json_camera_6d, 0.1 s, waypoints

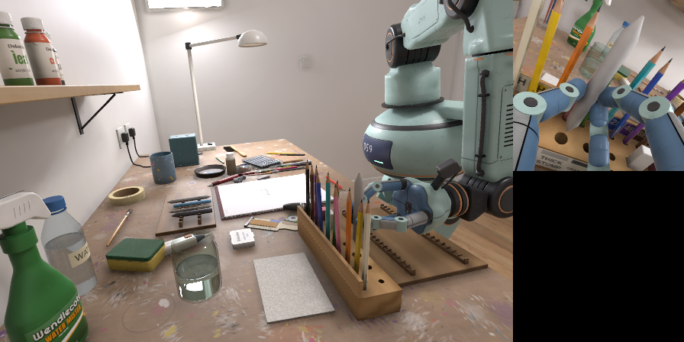R 167 72 466, -98 13 -16, -19 -29 94, 8, tips 0 -21 150, 6 4 146, -6 4 146. Base. Camera 328, -7 -95 -30
{"arm": {"position": [0.167, 0.072, 0.466], "rotation": [-0.080, -0.949, -0.305, -0.194, -0.285, 0.939], "gripper": 0.008, "thumb": [0.000, -0.021, 0.150], "index": [0.006, 0.004, 0.146], "middle": [-0.006, 0.004, 0.146]}, "base": [0.000, 0.000, 0.000]}

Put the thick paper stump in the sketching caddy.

{"arm": {"position": [0.169, 0.077, 0.467], "rotation": [-0.080, -0.949, -0.305, -0.194, -0.285, 0.939], "gripper": 0.000, "thumb": [0.000, -0.012, 0.147], "index": [0.000, -0.002, 0.141], "middle": [0.000, -0.002, 0.141]}, "base": [0.000, 0.000, 0.001]}
